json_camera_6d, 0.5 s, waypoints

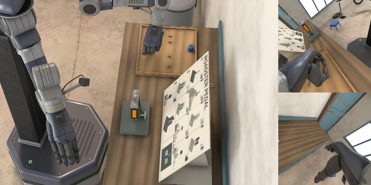R -210 159 1408, -1 61 79, 35 74 -57, 96, tips 15 -12 123, 21 106 124, 4 106 125, -13 107 122, -28 104 102. L 33 -177 2031, -11 59 80, 22 -77 60, 0, tips 18 -35 107, 20 -55 109, 6 -45 63, -10 -43 57, -22 -42 52. Base. Camera 1524, 1 -61 -79
{"right": {"position": [-0.210, 0.159, 1.408], "rotation": [0.936, -0.271, 0.226, 0.353, 0.743, -0.568], "gripper": 0.096, "thumb": [0.015, -0.012, 0.123], "index": [0.021, 0.106, 0.124], "middle": [0.004, 0.106, 0.125], "ring": [-0.013, 0.107, 0.122], "little": [-0.028, 0.104, 0.102]}, "left": {"position": [0.033, -0.177, 2.031], "rotation": [-0.969, -0.245, 0.040, 0.220, -0.773, 0.595], "gripper": 0.000, "thumb": [0.018, -0.035, 0.107], "index": [0.020, -0.055, 0.109], "middle": [0.006, -0.045, 0.063], "ring": [-0.010, -0.043, 0.057], "little": [-0.022, -0.042, 0.052]}, "base": [0.000, 0.000, 0.000]}

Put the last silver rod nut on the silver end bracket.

{"right": {"position": [-0.211, 0.159, 1.408], "rotation": [0.936, -0.271, 0.226, 0.353, 0.743, -0.568], "gripper": 0.096, "thumb": [0.015, -0.012, 0.123], "index": [0.021, 0.106, 0.124], "middle": [0.004, 0.106, 0.125], "ring": [-0.013, 0.107, 0.122], "little": [-0.028, 0.104, 0.102]}, "left": {"position": [0.029, -0.174, 2.024], "rotation": [-0.980, -0.197, -0.009, 0.152, -0.783, 0.603], "gripper": 0.000, "thumb": [0.019, -0.046, 0.102], "index": [0.021, -0.045, 0.103], "middle": [0.006, -0.045, 0.063], "ring": [-0.010, -0.043, 0.056], "little": [-0.022, -0.042, 0.052]}, "base": [0.000, 0.000, -0.001]}
